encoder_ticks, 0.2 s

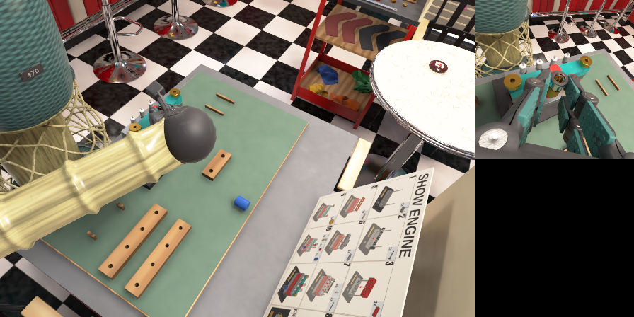R joints 91 31 97 98 143 88 -77, 602 58 204, -67 42 -62, 54 84 -2, 22. Torso joints 559. Base. Camera 971 -282 724, -27 54 -80, 82 56 10
3086,2403,3156,3159,3677,3050,1168,22,559,0,0,2048

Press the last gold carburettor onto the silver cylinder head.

3057,2384,3160,3143,3692,3090,1105,0,559,0,0,2048
